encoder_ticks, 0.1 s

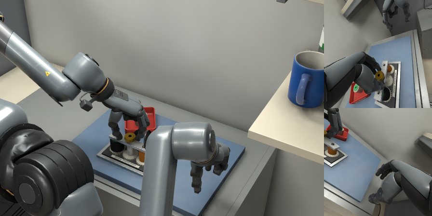R joints -15 32 6 141 25 -87 20, 434 -337 117, 1 0 -100, 100 -6 1, 60, tips 17 9 124, 27 85 125, 6 85 125, -13 40 66. L joints 97 43 -107 115 52 -31 62, 495 -91 106, -1 0 -100, -58 82 1, 31, tips 17 -23 123, 26 -71 124, 6 -70 124, -13 -40 65. Torso joints 636. Camera -315 -601 885, 72 37 -59, 46 -89 1
1883,2410,2120,3656,2336,1060,2281,60,17,9,124,27,85,125,6,85,125,-13,40,66,3147,2542,828,3361,2634,1690,2755,31,17,-23,123,26,-71,124,6,-70,124,-13,-40,65,636

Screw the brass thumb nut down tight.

1884,2411,2121,3656,2337,1058,2281,60,17,8,124,27,85,125,6,85,125,-13,41,66,3097,2506,882,3382,2525,1456,3050,30,17,-23,123,26,-71,124,6,-70,124,-13,-40,65,635
